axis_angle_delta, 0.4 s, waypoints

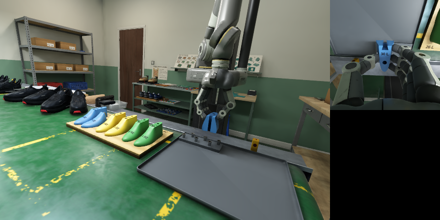R 374 168 158, 0 1 -100, 9 -100 -1, 28, tips 0 -27 175, 30 25 178, 0 24 178, -30 21 178. Base. Camera 966 358 317, -78 -57 -26, -60 80 7

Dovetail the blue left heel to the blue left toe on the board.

position: 3.2 -14.9 0.0; rotation: -0.98 0.00 -0.20 0.4; gripper: 1.3; thumb: 0.0 2.8 -1.2; index: 0.0 -1.6 -0.6; middle: 0.0 -1.6 -0.6; ring: 0.0 -1.4 -0.5
base: 0.0 0.0 0.0
